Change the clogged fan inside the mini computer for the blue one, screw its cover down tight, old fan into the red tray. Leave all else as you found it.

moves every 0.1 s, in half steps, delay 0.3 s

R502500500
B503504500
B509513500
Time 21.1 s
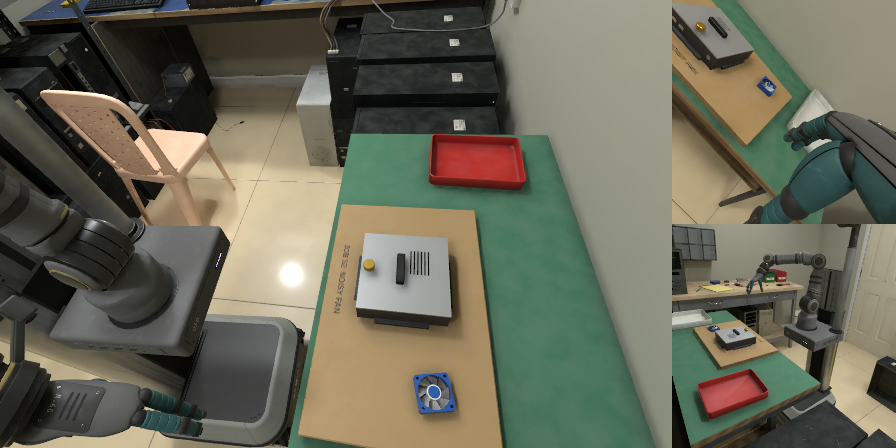C552 R440597263500600500600500491080t513490603i518589604m503590605e367547325

B518526500
B527538500
B532546499
B534549499
B533547500
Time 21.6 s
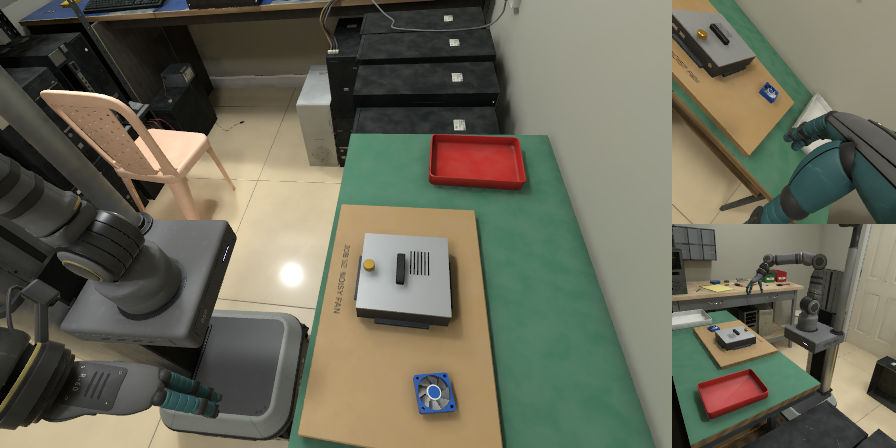C552 R446597269500600500600500491080t513490603i518589604m503590605e371547330

B529540500
B521530500
B512518499
hold
hold
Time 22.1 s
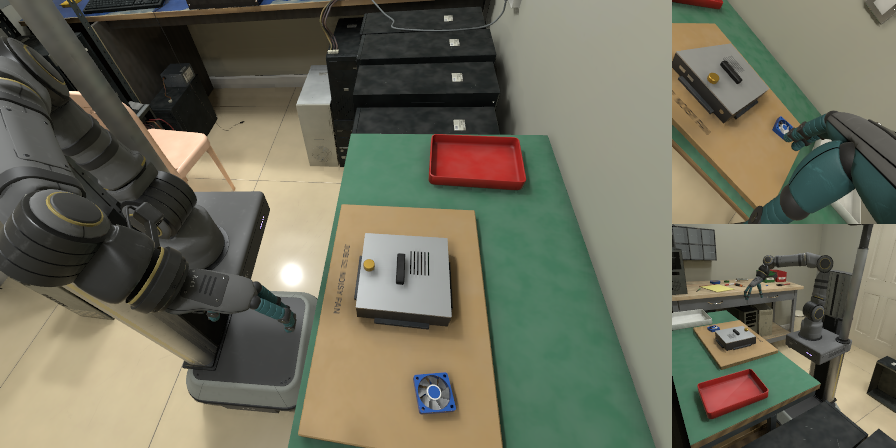C552 R464597291500600500600500491080t513490603i518589604m503590605e390547351

hold
hold
hold
hold
R502502500e500490500
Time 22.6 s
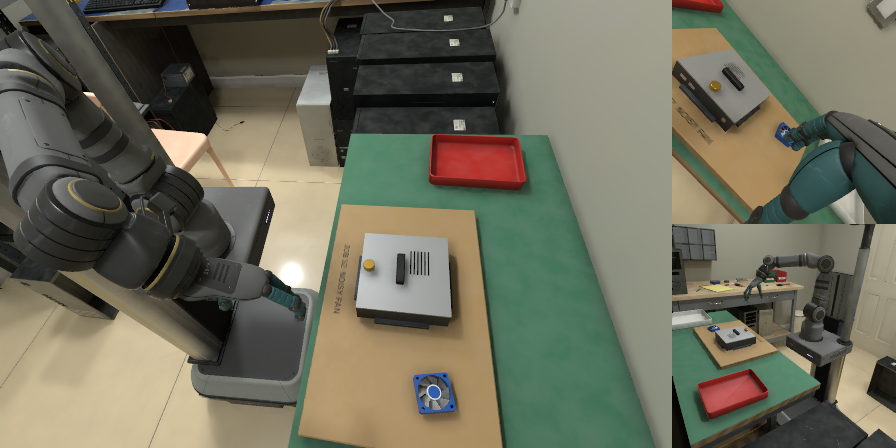C552 R466597293500600500600500491080t513490603i518589604m503590605e393547356

Re502478500
Re501466498
Re503460497
Re503458497
R502498500e503460497
Re503468497
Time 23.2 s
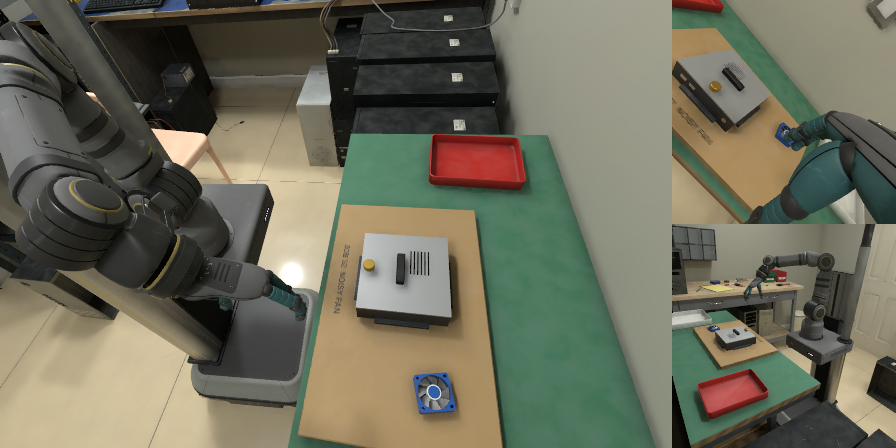C552 R466597294500600500600500491080t513490603i518589604m503590605e393544356

hold
hold
hold
hold
hold
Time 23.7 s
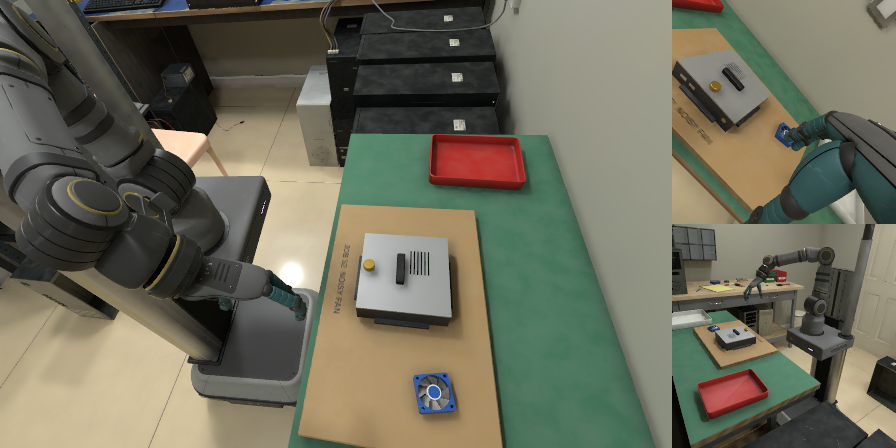C552 R466597293500600500600500491080t513490603i518589604m503590605e394537355

hold
Ri501500500m501500500
Ri502500500
Rm502500500
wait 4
R518504516500522500500t500503501i500494501m500496500
R536508534500546502500t500509501i500488501m500491500
R557510554500574500500t500511501i500486501m500488500
R571510567500592500500t500512500i500488500m500488500
R578512571498600499500t500511500i500489500m500488500
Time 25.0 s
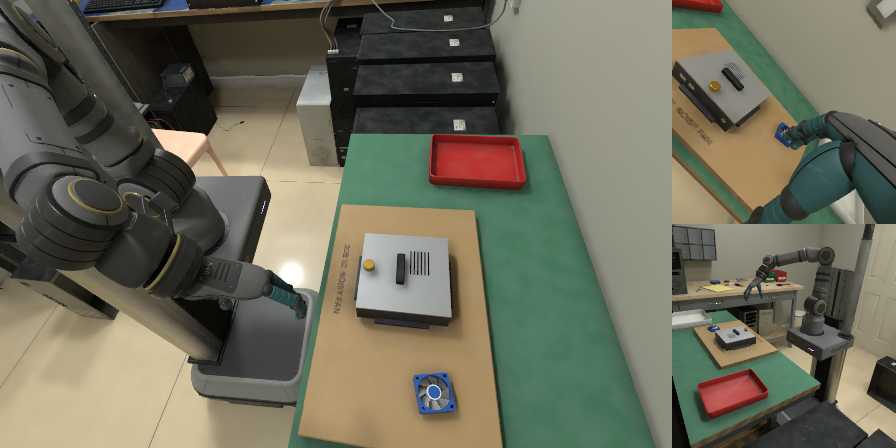C552 R466597294500600500599500489080t513490603i520588605m505589605e394537355

R578514571498604499500t500511500i500489500m500488500
R575516570500608498500t500513500i500490500m500488500
R573516566500612498500i500495500m500495500
R570516563500616498500t500504500i500497500m500495500
R567516559497616497500t500503500m500497500
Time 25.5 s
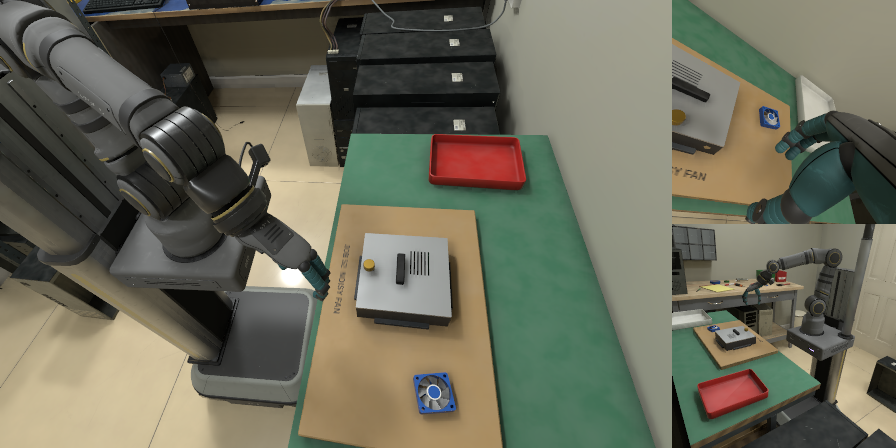C552 R479600306498600500575501434050t513507605i520568606m505571605e396537365

R563520554497612497500t500505499i500495499m500496499
R558526549497608497500t501519496i499489498m500490497
R542526537498586499500t500504499i500498499m500497499
R524518523498554500500t500497501i500503501m500502501
Rm500505502
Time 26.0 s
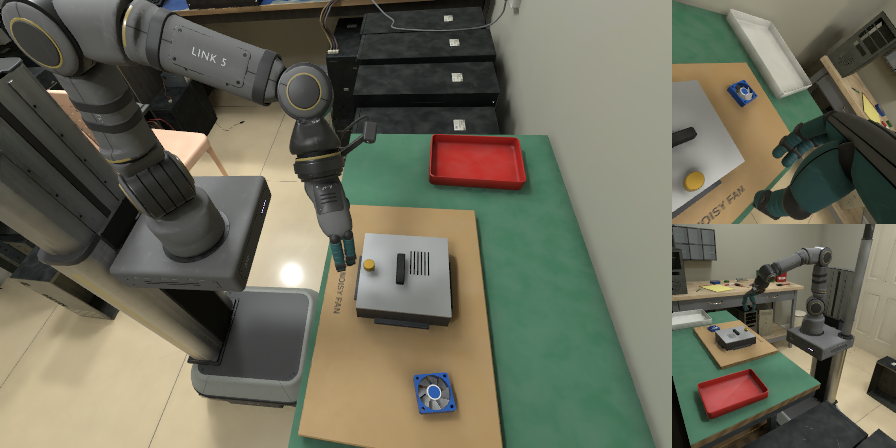C552 R493603319499600501506501400033t513516605i520561605m505562605e414536357

Rt500494501
hold
R500500500500500500500
hold
R502504500500510500500
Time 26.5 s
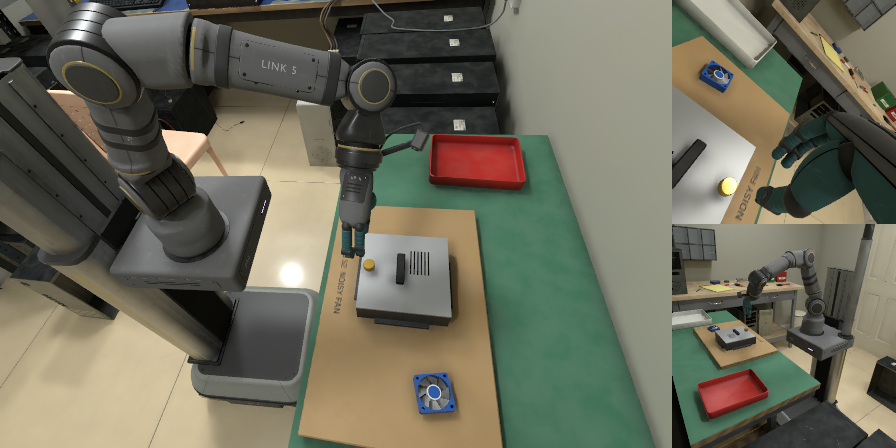C552 R498607324500600500468500405030t513518605i520561606m505562605e428540347

R506522499500546500500
R510542498500586500500
R512556497500618500500
R512562497500628500500
R510562498498620500500e584566481
R508560498499602502500e565554498
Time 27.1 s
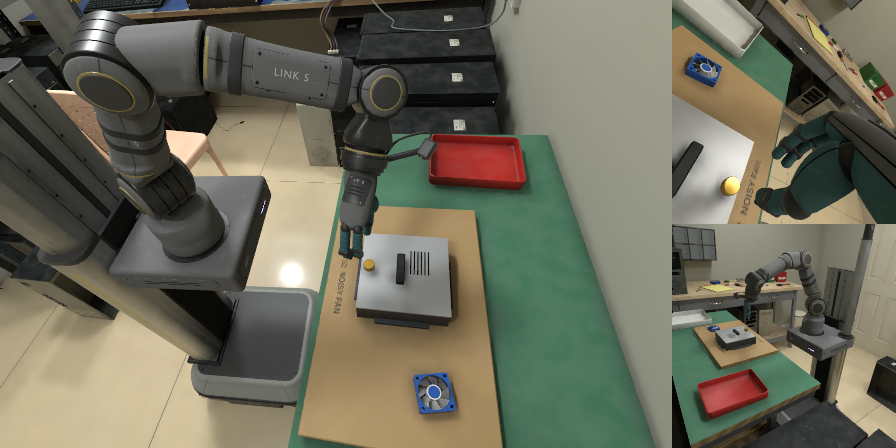C552 R499609324500600500450500414031t513517604i520561606m505562605e434543344

R506554499498576500500e548538509
R504544499500552500500e532524511
R502528500
hold
R500504500500504500500
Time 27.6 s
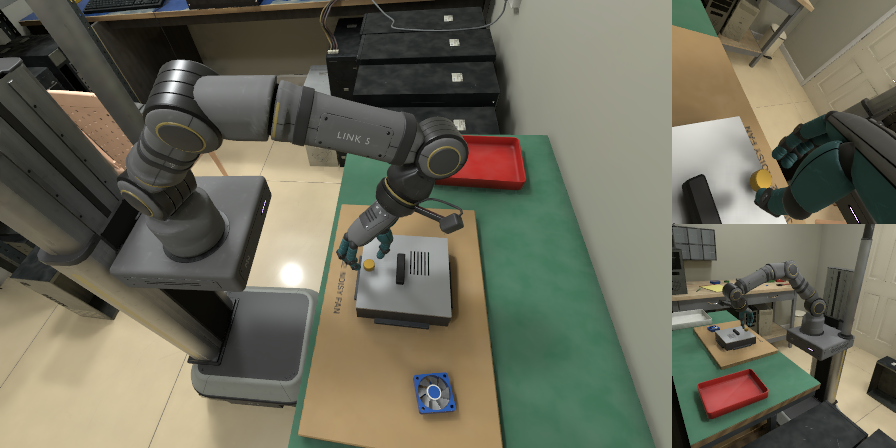C552 R501622323499600500403499475031t513517604i520561606m505562605e450555340

hold
hold
Ri500498500m500499500
Rt500505500i500493500m500495500
hold
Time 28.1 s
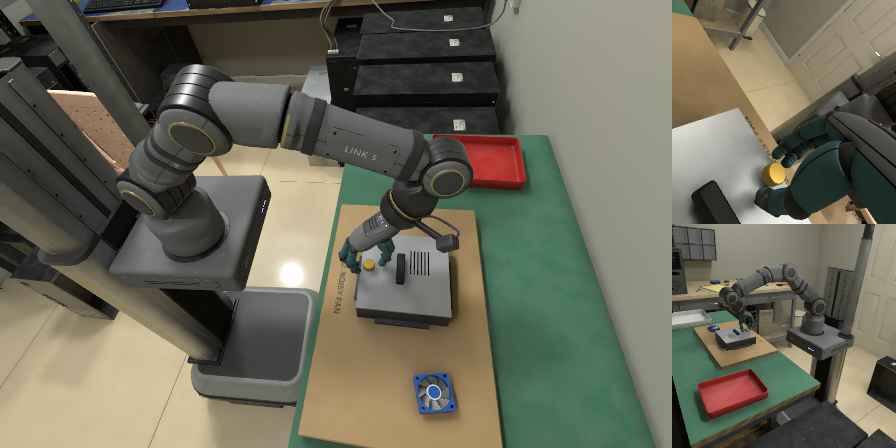C552 R501625324500600500401500487031t513517604i520561606m505562605e453557341

Ri500493499m500495500
Rt500504500i500493499m500495500
Rt500504500i500494500m500495500
Ri501500500m500494500
Rt500504500i500501500m500494500
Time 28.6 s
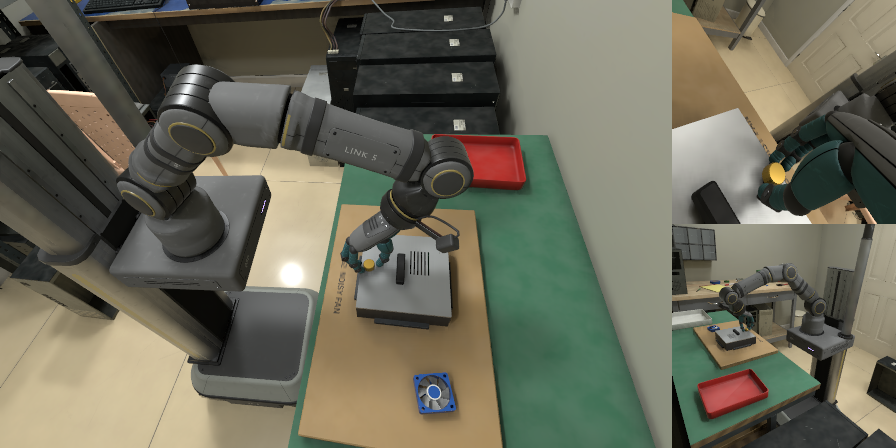C552 R501625323500600500401499487020t513522604i520553605m505557605e453557341

Rt500499500m500494500
Rt500506498i499493498m500497498
Rt501516495i498489497m499493496
Rt502524490i498485495m499489493
Rt502522492i498488496
Rt502517494i498490497m500492496e500500508
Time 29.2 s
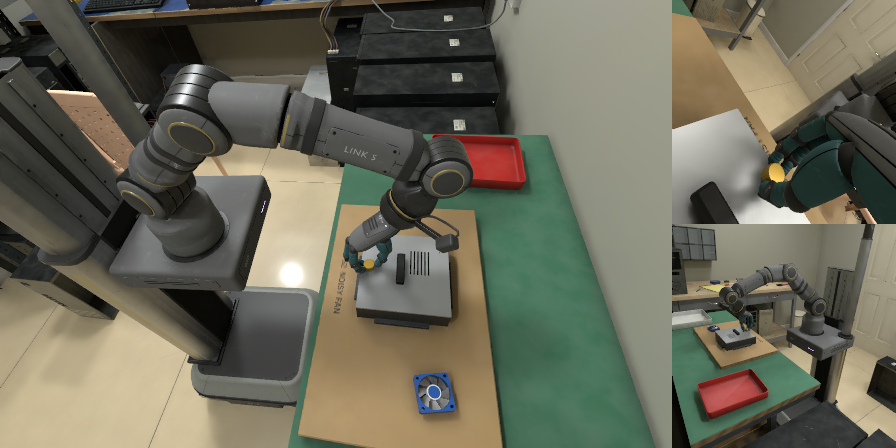C552 R501625323499600500401499487015t513524604i520552606m506551606e453557341

hold
hold
hold
R500500498500486500500
R500500498500462500500
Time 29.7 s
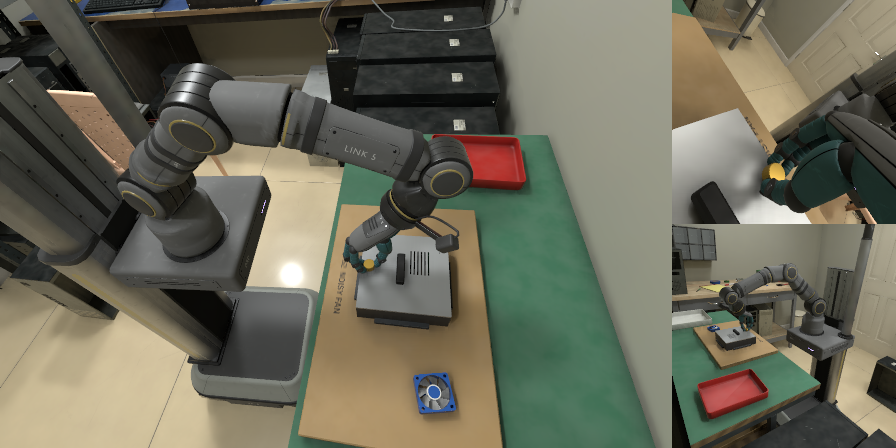C552 R501625323500600500401499487012t513526604i520551606m506551605e453557341

R500500500500442500500
R502500500500428500500
R501500498500410500500
R501500498502388500500
R500500500502368500500
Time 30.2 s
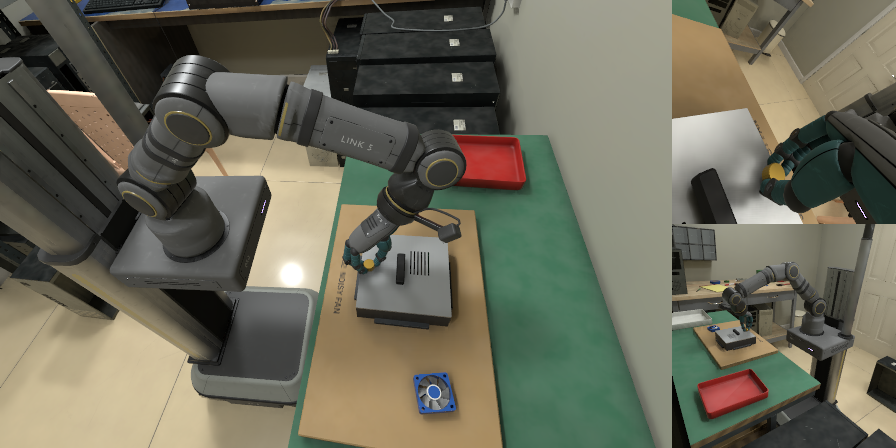C552 R501625323500600500406500467012t513526604i520551606m506551605e451555343

R500500500500358500500t502518493i499489496
R500500500500354500500t502521492i498488495m499490495
R502500500500352500500t502523491i498487495m499489495
R502500500500352500500t503525490i497487495
R500500500500352500500
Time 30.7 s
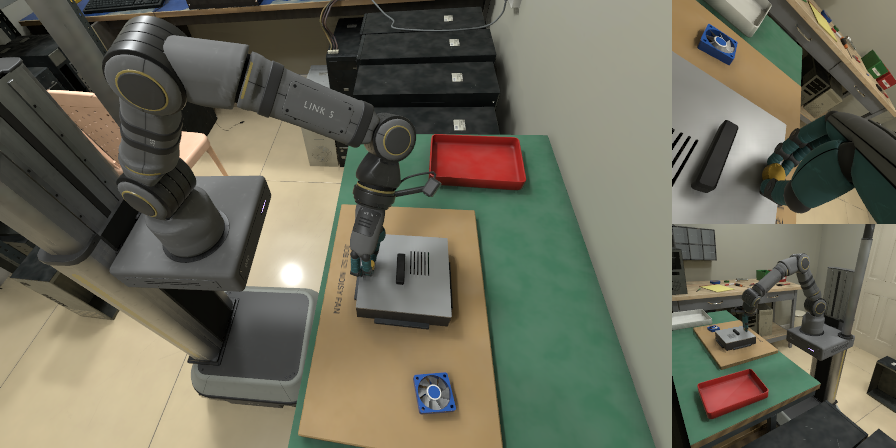C552 R501625323500600500461500408012t513526604i520550606m506551605e440545348

R500500500500368500500
R500500500500392500500
R500500500500412500500
R500500500500424500500t502524490i498485494
R500500500500432500500
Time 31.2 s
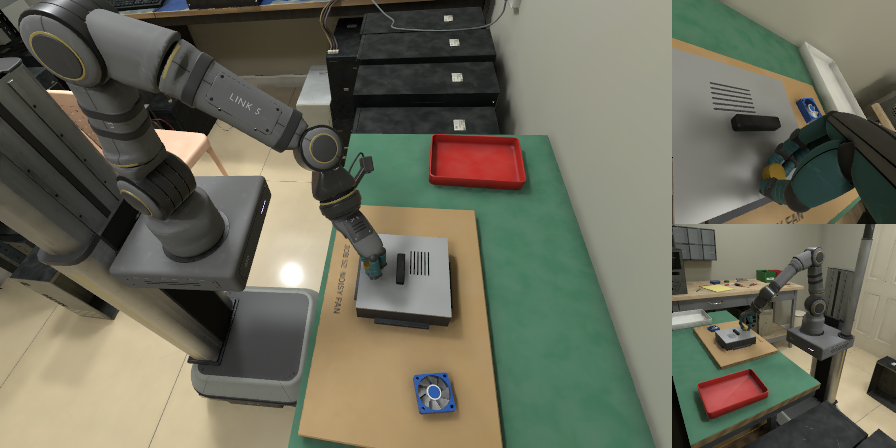C552 R501625323499600500557501418011t513527604i519551606m505550605e420537354

R500500498500438500500
R500500498502442500500
R500500498502444500500
R501500498502446500500
R501500498502440500500
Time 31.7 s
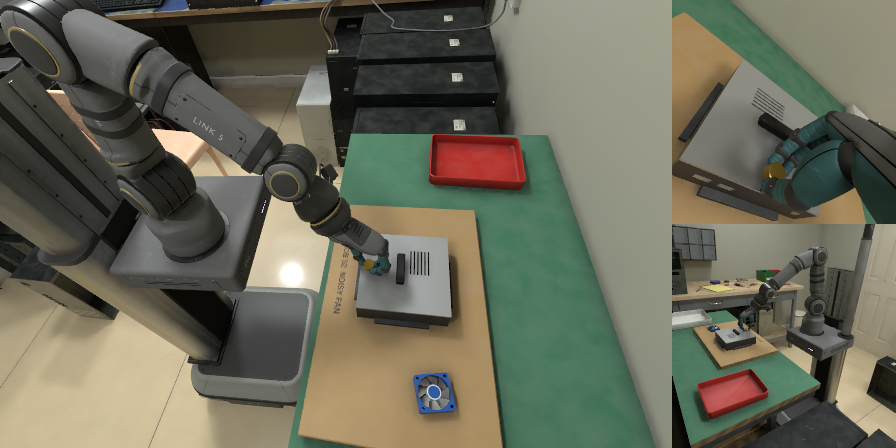C552 R501625324499600499590501457011t513527604i519551606m505551605e414536355

R502500500502420500500
R502500500504396499500
R502500500504374499500e551518433
R502500500504362499500
R502500500504356499500t501523490
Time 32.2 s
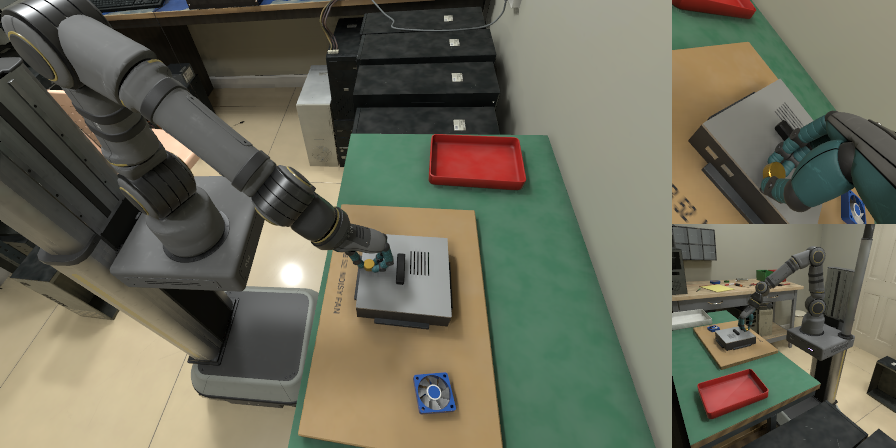C552 R501625323499600499600501501011t514527604i520551606m505551605e416536353

R502500500504352501500
R502500500504352501500
R502500500502352501500
R502500500502352501500
R502500500502352501500
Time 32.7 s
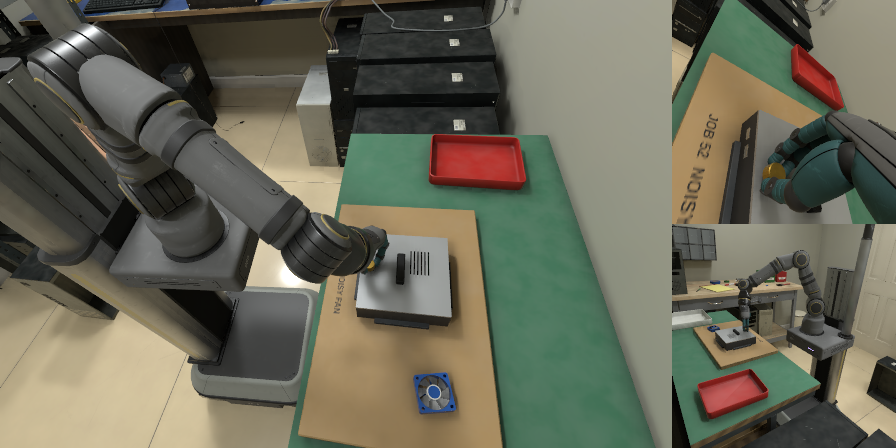C552 R501625323500600499555501583011t513527604i519551606m505551605e428542338

R502500500500352502500
R502500500500354502500t501520492i498487495m500490495
R502500500500382502500t500509497i499494498m500496498
R502500500501422504500t500499500i500501500m500501500
R502500500501460504500t500499500
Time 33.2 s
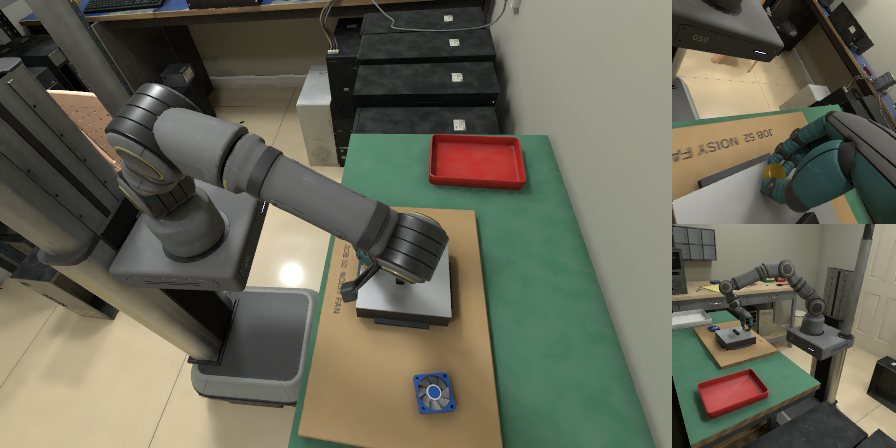C552 R501625323501600499456501590011t513527604i519551606m505551605e444555329

R500500500t500498500i500502500m500501500
Rt500498500i500502500m500502500
Rt500496500i500505500m500505500
R500500500500500500500t500491500i500509499m500510499
Rt500493500i500507499
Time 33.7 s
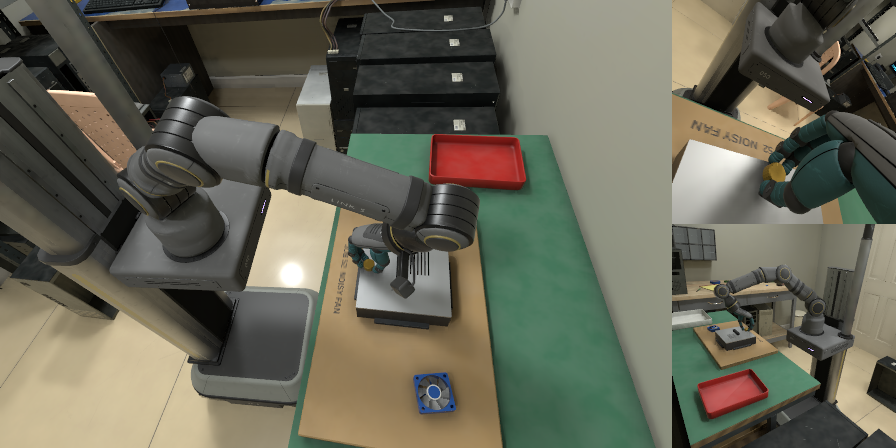C552 R501625323500600500421500561016t513524604i520553606m505553605e451561330

Rt500496500m500505500
hold
R500498500500516500500
R500498500500556500500
R500498498500596498500
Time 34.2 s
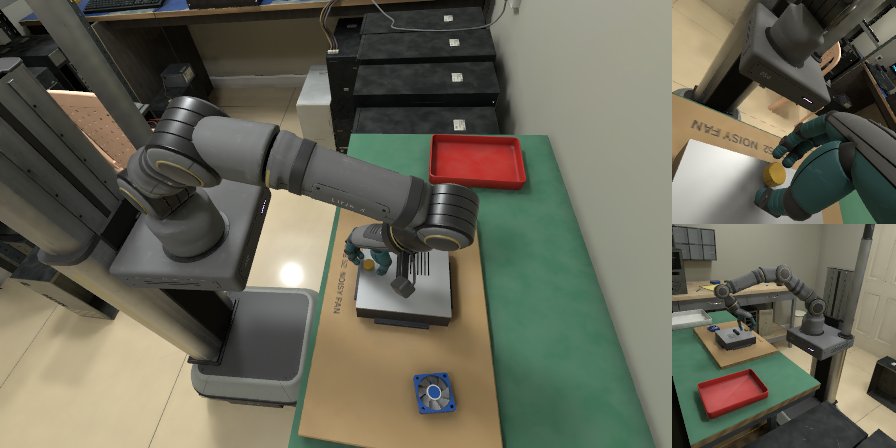C552 R501625323499600500421500561032t513517604i520561605m505562605e451561330

R500498498500624500500
R500498498500634500500
R500498500500638500500
R500498500500638500500
R500500500502638500500
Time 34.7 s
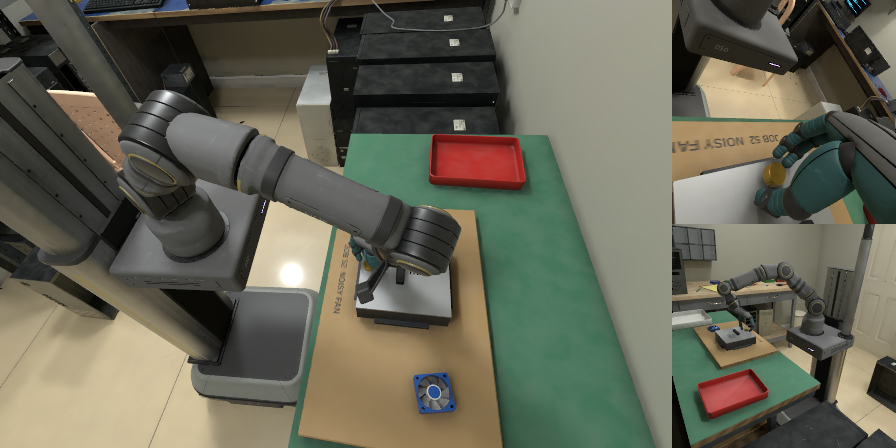C552 R501625323500600499460500592032t513517604i520562605m505562605e446557328

R500500498501638498500
R500500498500640498500
R500498498500640500500
R500498498500638500500
R500500498500630500500
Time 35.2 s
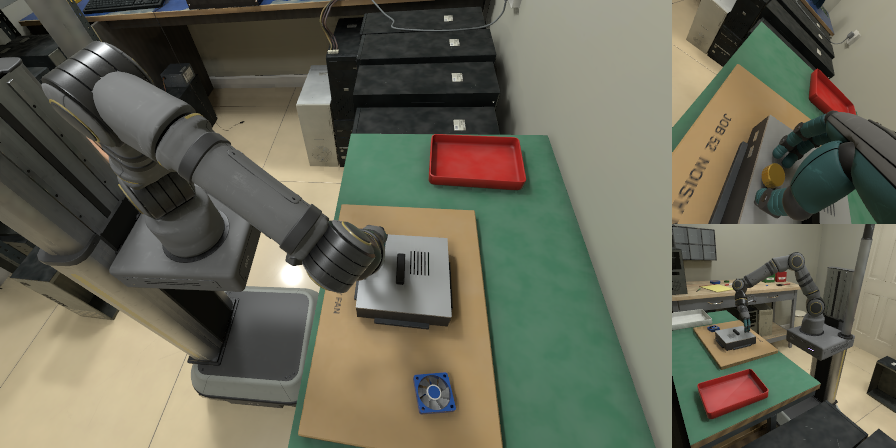C552 R501625324500600500553500585032t513517604i520562605m505562605e431545334

R498500499500614498500
R498500499498598499500
R500500498498586499500
R502498500500574500500
R504498501500566498500
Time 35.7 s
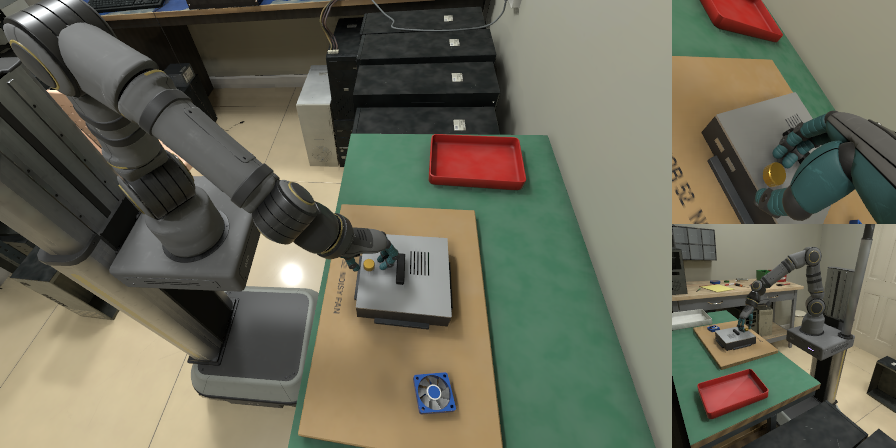C552 R501625323499600500600501510032t513517604i520562605m505562605e419537349

R502498501500560498500
R502498501500558498500
R502498500500558498500
R501498498500570500500
R503498497500584500500
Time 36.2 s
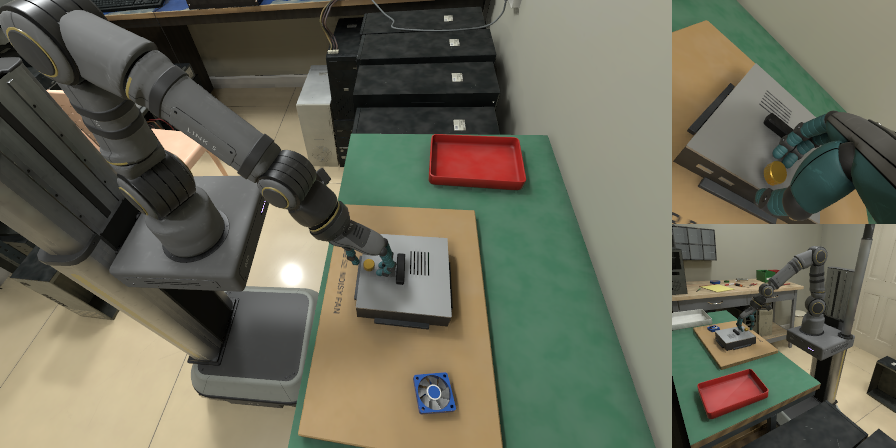C552 R501626324499600500592501461032t513517604i520562605m505562605e415536354

R503496495498598499500
R503496495498614499500
R503496497498626499500
R503498497498634499500
R502500500498638500500
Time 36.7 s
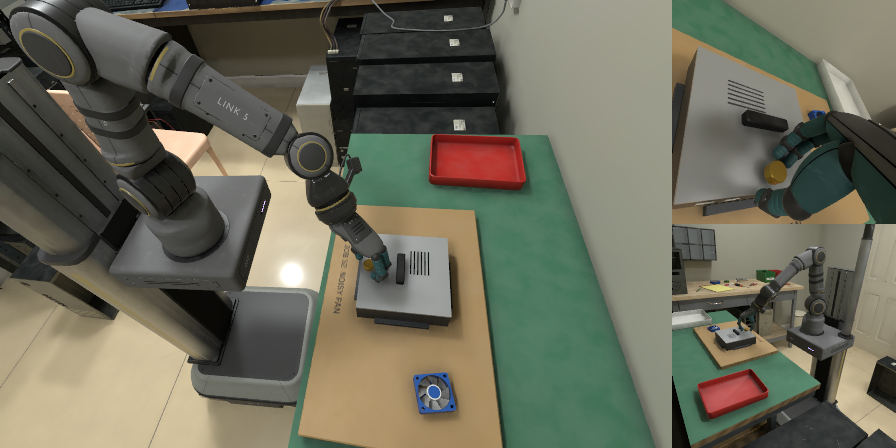C552 R501625324499600501559501419032t513517604i520562605m505562605e417536354

R500502500498638500500
R498502500499638502500
R498502500499638502500
R500502500500638502500e583564469
R500502500500638500500
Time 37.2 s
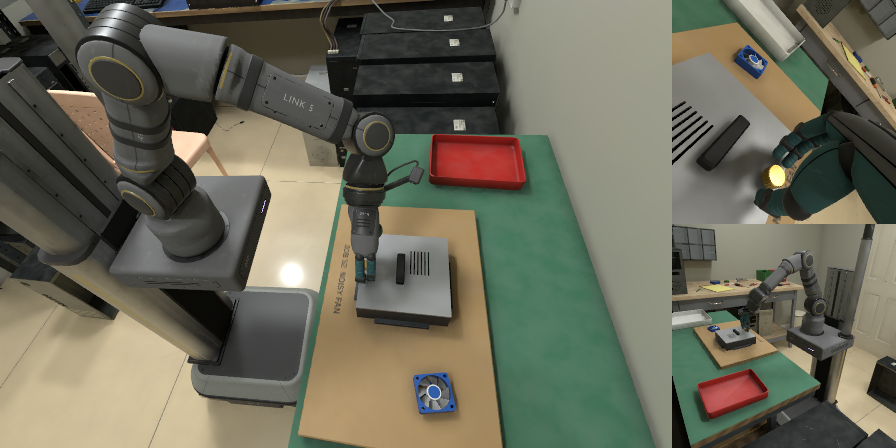C552 R501625323501600500469500405032t513517604i520562605m505562605e434542349

R500500500500626500500t500504500i500497500m500496500
R500500500500594502500t500505500i500496500m500495500
R500498500500558502500
Rt500504500i500496500m500495500
Rt500503500i500496500m500495500
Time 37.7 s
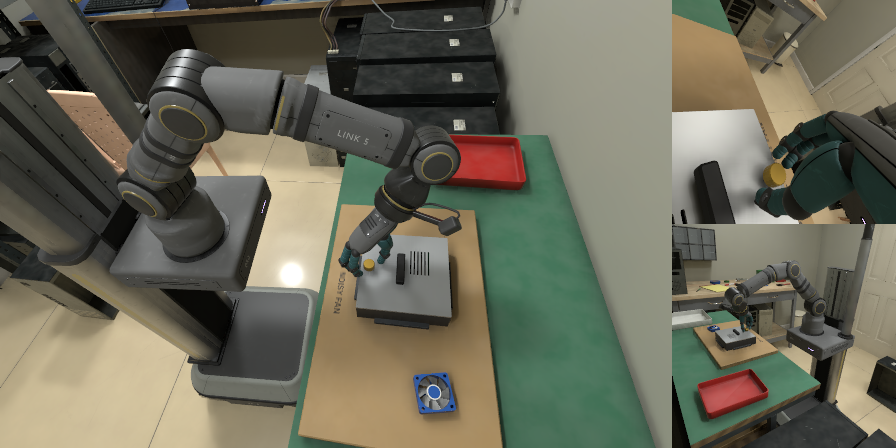C552 R501625323500600500405500469029t513519604i520560605m505560605e450554344

R500500498t500503500m500495500
Rt500503500i500496500m500495500
Rt500503500i500496500m500495500
Rt500499500m501500500
R500500500500470500500i500496500
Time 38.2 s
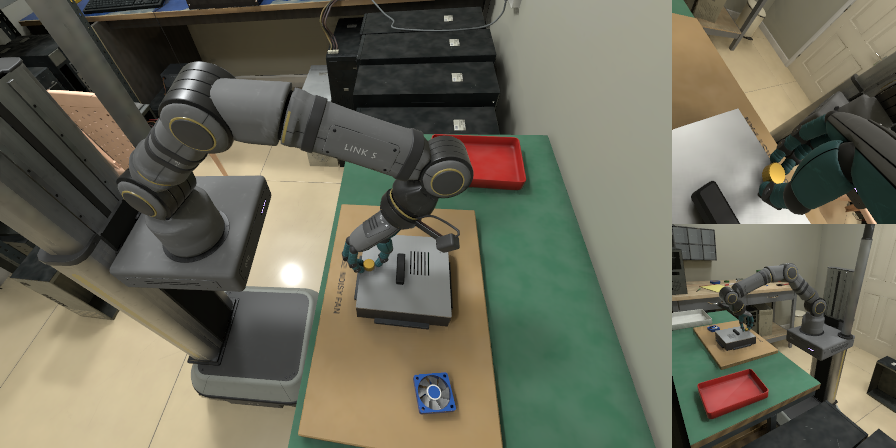C552 R501625323500600500401500487017t513524604i520555605m505553605e453557342

R500500500500428500500t500507498i500498499m500496498
R502500500500390500500t501518495i499493498m499490496
R500498500500370500500t502520494i499493497m499489496
R500498500500364500500t501521492i498491496m499489495
R500498500500362500500t501522491i498489496m500488494
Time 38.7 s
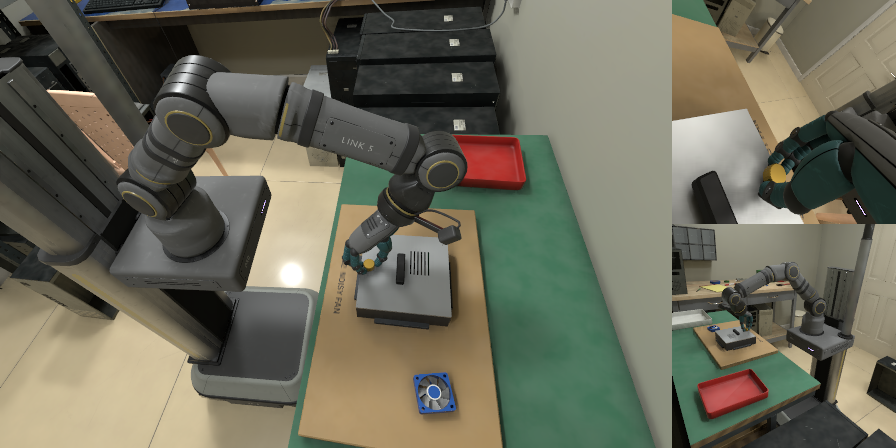C552 R501625323500600500406500466014t513525604i520551605m505552605e452555343

R500498500500362500500t501524490m500488494
R500498500500362500500
R500498500500362500500
R500498500500364500500
R500498500500368500500
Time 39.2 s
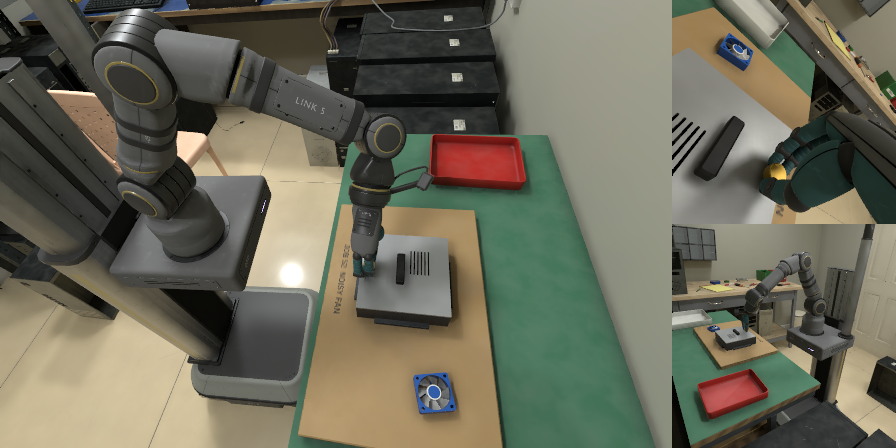C552 R501625323500600500473500404011t514527604i519551605m505550605e438544349

R500498500500372500500
R500498500500386500500
R500498500500408500500
R500498498500428498500
R500498498501440498500
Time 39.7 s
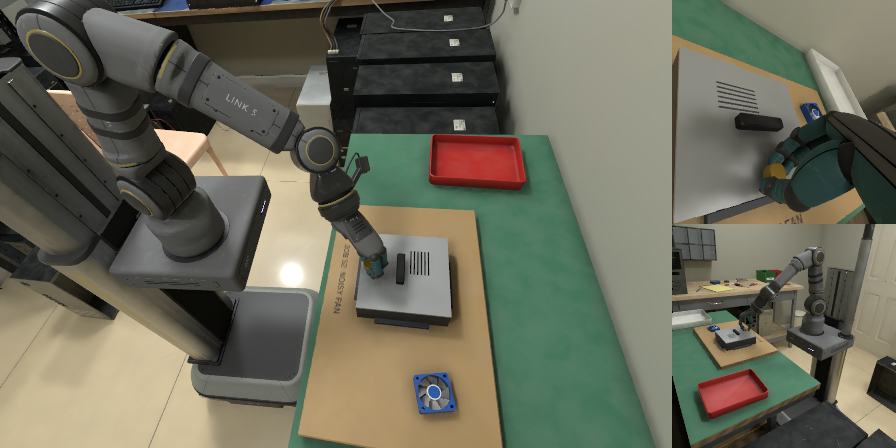C552 R501625324499600500562501422011t514527604i520551605m505551605e419536354

R501498498502444500500
R501500498502444500500
R501500498502440500500
R501498498502436500500t500522490i498488495
R503498497502434500500
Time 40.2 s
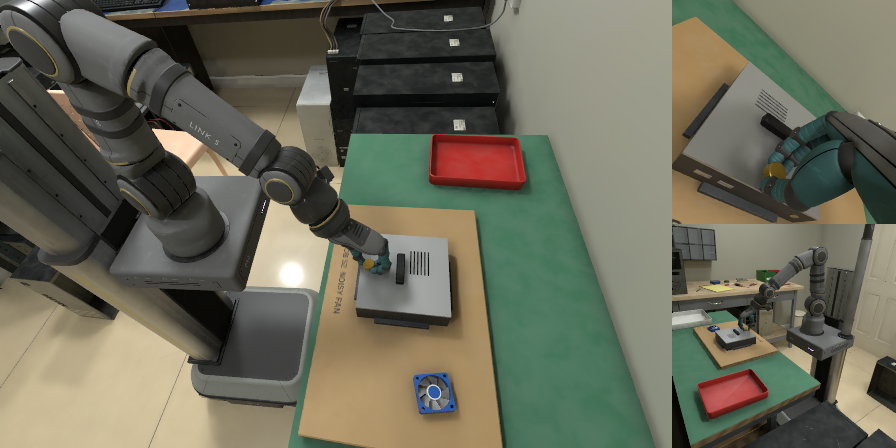C552 R501625324499600500593501462011t514527604i520552605m505551605e414536355

R504498499502422500500
R504498499504402499500
R504498499504382499500
R504498499504368499500e564530426
R502498500504364499500
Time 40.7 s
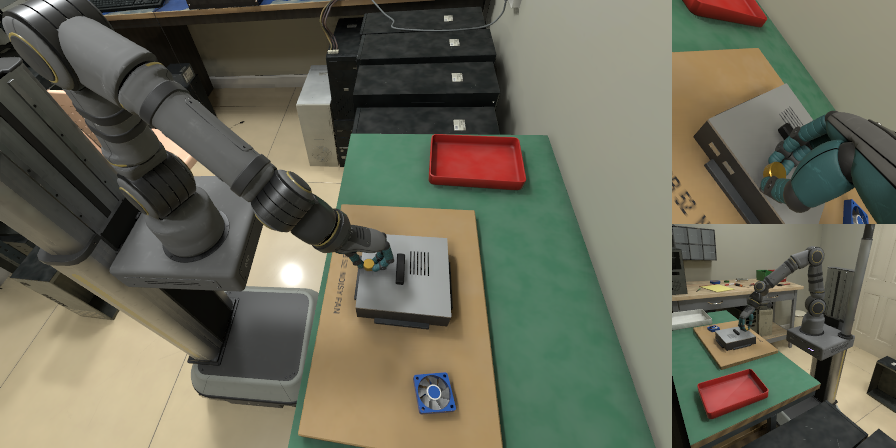C552 R501625323499600499600501509011t514527604i520552605m505551605e417536352

R502498500504362499500
R502498500504362501500t499523490i499489496
R502498500502362501500
R502498500502362501500
R502498500502362501500
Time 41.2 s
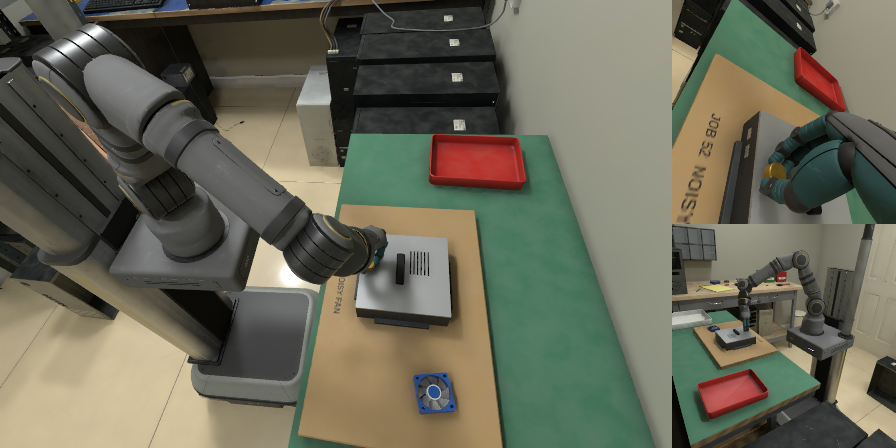C552 R501625323500600499553501584011t514527604i520551605m505551605e429542339

R502498500502362501500
R502498500500362502500
R502498500500378502500t500513496i498495498m499492497
R502498500501412504500t500501500i500499500m500499500
R502498500501448504500t500499500i500501500m500501500
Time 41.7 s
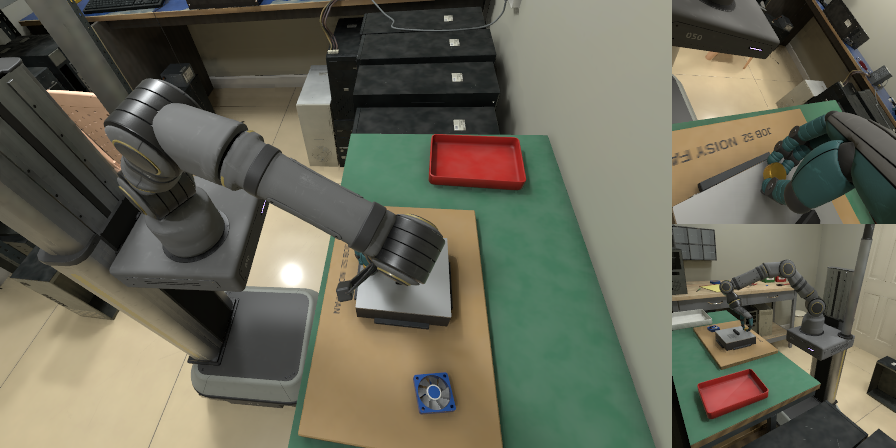C552 R501625323501600500460501592011t512527604i521550604m506551605e444554330

Rt500499500i501501500m500501500
Rt500498500i500502500m500502500
R500498500500498500500t500498500i500502500m500502500
Rt500492500i500509500m500509499
Ri499508500m500509499
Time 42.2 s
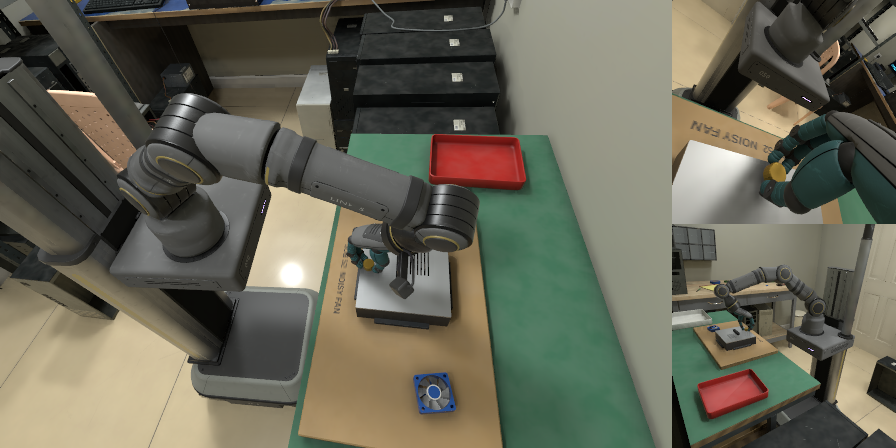C552 R501625323500600500421500561015t513525604i521553605m505553606e451560331

Rm500506499
R500500500500504500500m500502500
R500500500500538500500
R500500500500580500500
R500500500500616500500
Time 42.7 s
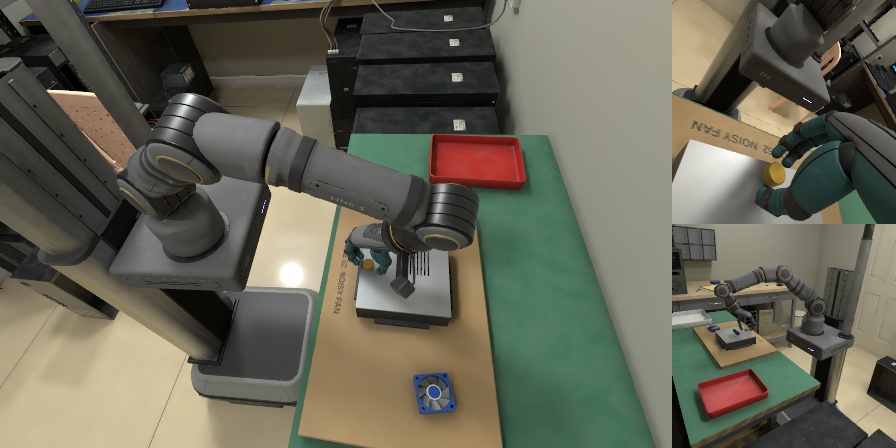C552 R501625323500600500421500561031t513518604i520561605m505562605e451560331

R500498500500632500500
R500498500500638500500
R500498498500640500500
R500498498502640500500
R500498498502640500500
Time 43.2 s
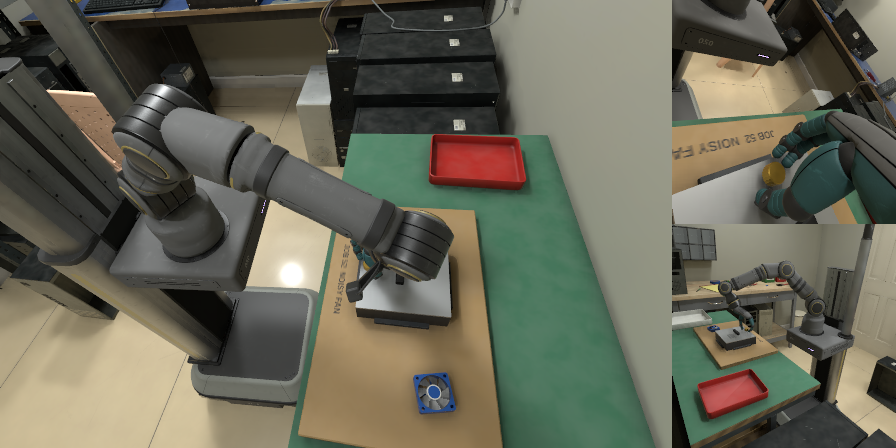C552 R501625323500600499471501596032t513517604i520562605m505562605e445556329

R500498498500638498500
R500498498500638500500
R500500498500638500500
R500500498500636500500
R500500500500620498500
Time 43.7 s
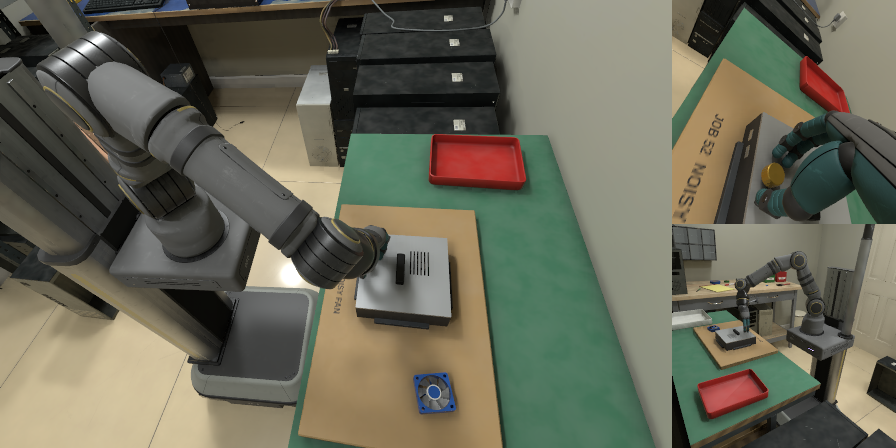C552 R501625324499600500563501578032t513517604i520562605m505562605e430543336

R500498500498604499500
R500498498498590499500
R500498500500578498500
R502498500500568498500
R502498501500562498500
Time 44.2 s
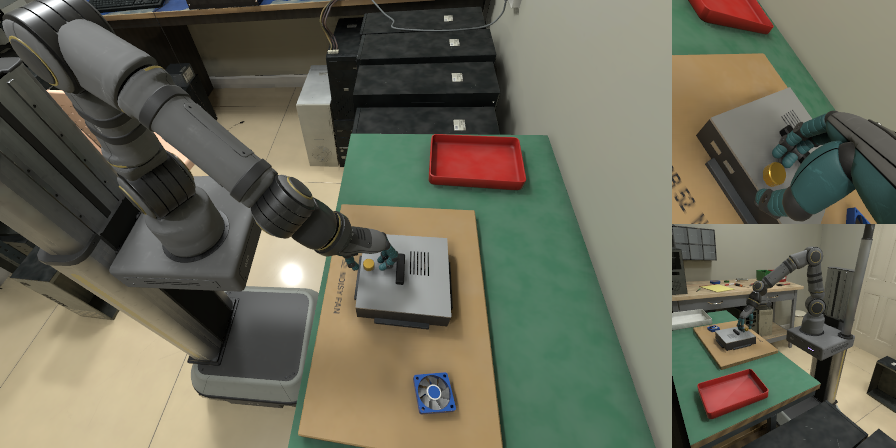C552 R501625323499600500600501502032t513517604i520562605m505562605e418537350

R504498501500558500500
R504498499500558498500
R502500500500566500500
R501498498500578498500
R503498495498592499500
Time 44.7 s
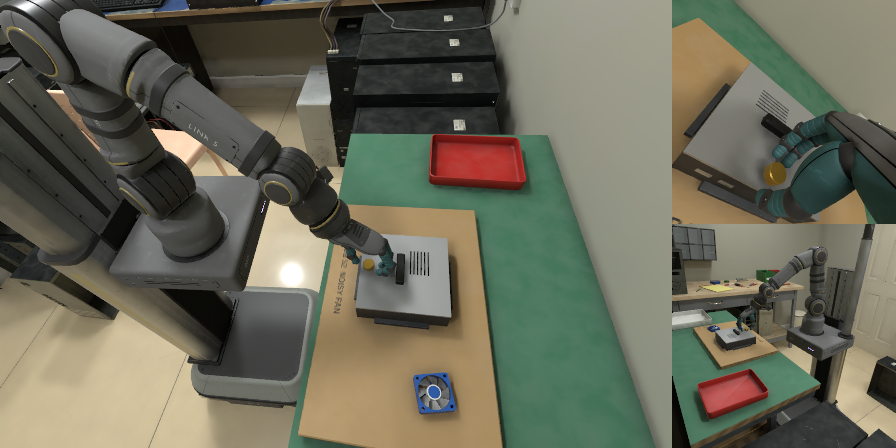C552 R501625324499600500590501457032t513517604i520562605m505562605e414536355

R503496495498606499500
R503498495498622499500
R501498498498632499500
R502498500498638500500
R500500500498638500500
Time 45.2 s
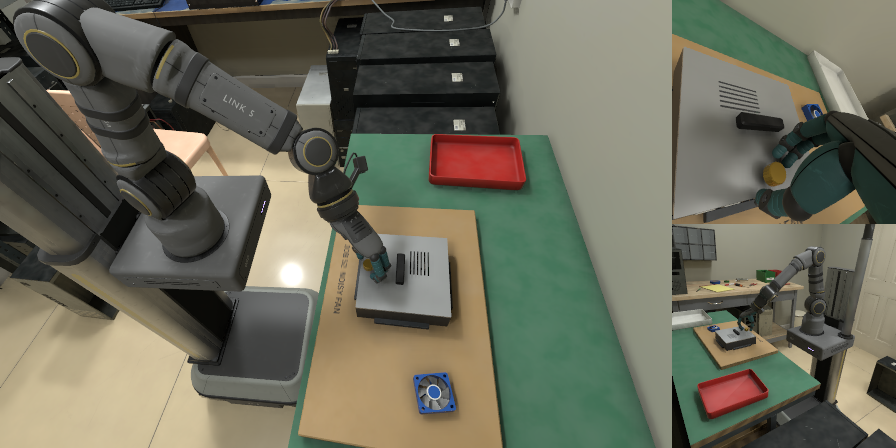C552 R501625323499600501550501414032t513517604i520562605m505562605e418536354

R500502500499638502500
R498502500500638502500
R500502500500638502500
R500500500500638500500e575562469
R500500500500634502500t500501500i500499500m500499500
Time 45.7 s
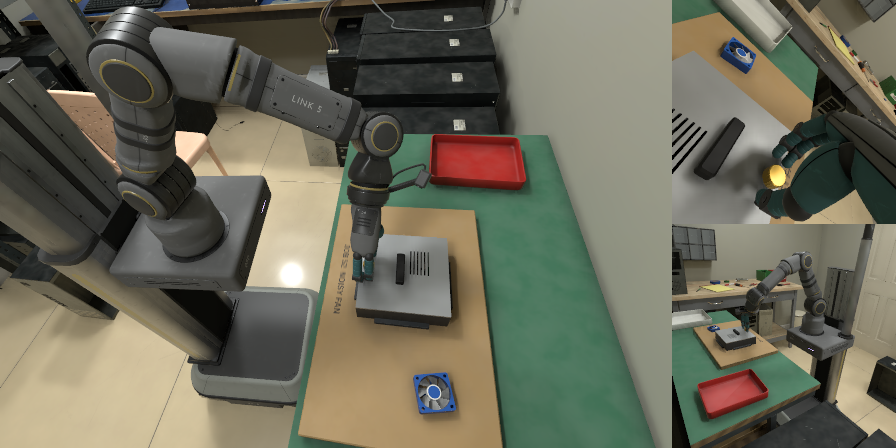C552 R501625323500600500458500409032t513517604i520562605m505562605e437543349

R500500500500608502500t500504500i500496500m500496500
R500500500500572502500
R500500500500538500500t500504500i500496500m500496500
R500500500500516500500i500496500m500496500
R500500498t500503500i500496500m500496500
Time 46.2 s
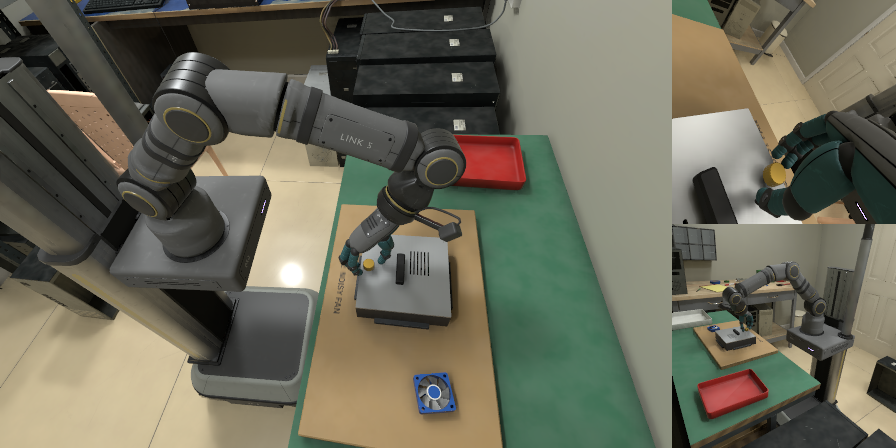C552 R501625323500600500403500476028t513519604i520560605m505560605e451555344

Ri500496500m500496500
Rt500503500i500496500m500496500
Rt500503500i500496500m500496500
Ri500496500m500498500
Rt500503500i500501500m500501500
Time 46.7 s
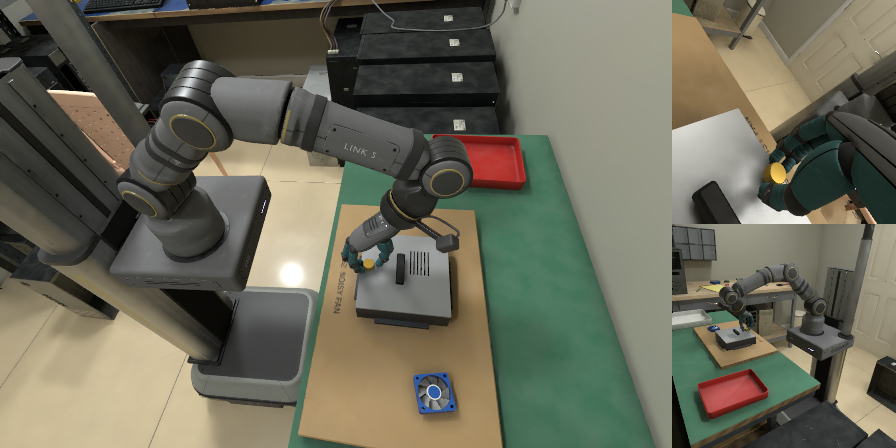C552 R501625323500600500401500487018t513523604i520554605m505554605e453557343

R500500500500484500500t500507498i499497499m500496498
R500500500500444500500t501516495i498492497m500491496
R500500500500404500500t502517494i498491497m499490496
R500498500500376500500i498491497m499490496
R500498500500366500500t501517494i499491497e432442524
R500498500500362500500t501519493i499489496m500490496
